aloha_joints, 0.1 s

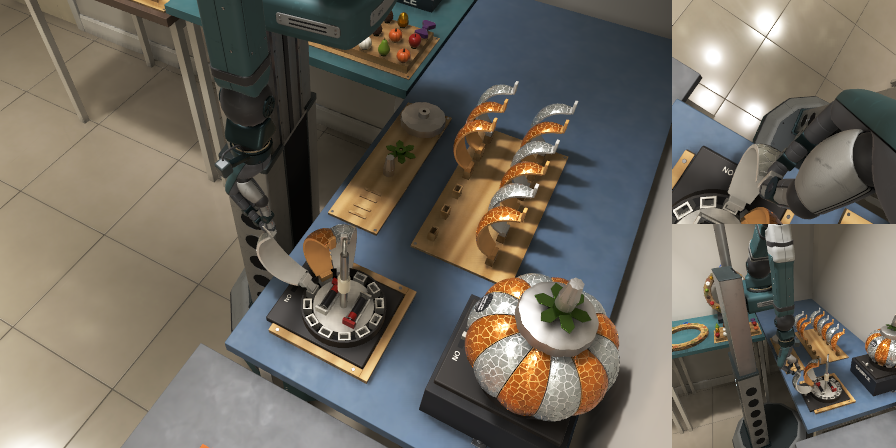R joints 92 46 135 -5 105, 76 -343 180, 57 -23 -79, -77 19 -61, 0, tips 15 39 124, 16 55 125, 7 44 63. Torso joints 936. Base. Camera 419 -863 978, -23 56 -79, 92 38 0
[1.607, 0.811, 2.349, -0.088, 1.829, 0.00, 0.015, 0.039, 0.124, 0.016, 0.055, 0.125, 0.007, 0.044, 0.063, 0.936, 0.000, 0.000, 0.000]

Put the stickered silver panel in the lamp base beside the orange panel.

[1.601, 0.809, 2.348, -0.087, 1.835, 0.00, 0.016, 0.047, 0.121, 0.018, 0.045, 0.122, 0.007, 0.044, 0.063, 0.935, 0.000, 0.000, 0.000]
